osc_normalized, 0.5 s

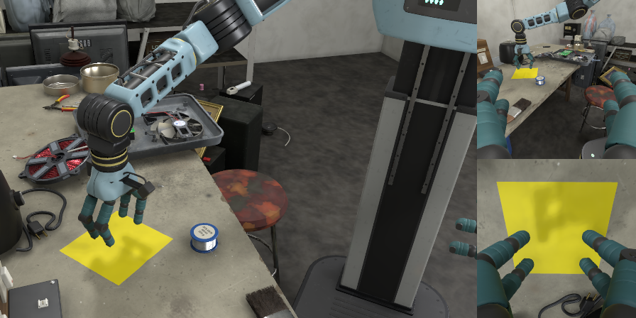R 500 -482 770, 0 0 -100, 99 -15 0, 56, tips 19 -36 131, 19 36 131, -19 36 132, -19 -36 131. L 443 81 960, -25 -97 -7, -97 25 0, 112, tips 19 66 131, 19 -66 131, -19 -66 131, -19 66 131. Camera 1060 -35 1353, -79 -31 -53, -39 92 6

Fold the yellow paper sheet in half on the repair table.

[0.001, 0.002, -0.148, 0.000, 0.000, 0.000, -0.03, 0.000, 0.000, 0.000, 0.000, 0.000, 0.000, 0.000, 0.000, 0.000, 0.000, 0.000, 0.000, 0.000, 0.000, 0.000, 0.000, 0.000, 0.000, -1.00, 0.000, 0.000, 0.000, 0.000, 0.000, 0.000, 0.000, 0.000, 0.000, 0.000, 0.000, 0.000]
